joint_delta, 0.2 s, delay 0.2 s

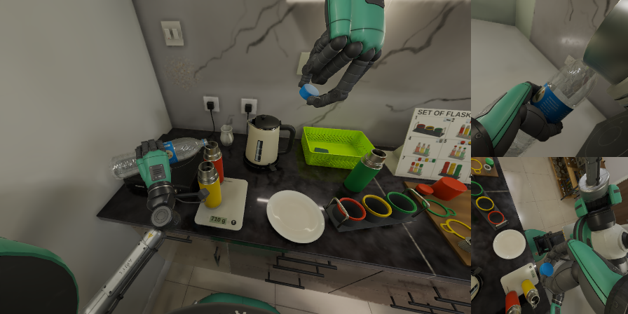R joints 126 28 -89 85 134 -116 -146, 388 -65 458, 27 33 -91, -79 -47 -40, 23, tips 15 27 124, 23 65 125, 6 65 125, -10 43 56, -22 42 51. L joints -21 21 -10 131 -85 -54 77, 435 324 219, 72 60 -35, -36 -11 -93, 44, tips 21 -17 123, 19 -79 125, 3 -74 128, -12 -77 121, -28 -79 109. Torso joints 347. Base. Head 10 40. Camera 100 15 551, 73 13 -67, 17 -99 -1

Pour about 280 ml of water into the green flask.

R500501500502500500501485t502520494i498489497m500492497r500500500l500500500 L500500501508508503480485t498456484i501517498m501523492r501505499l500501500 B500500500
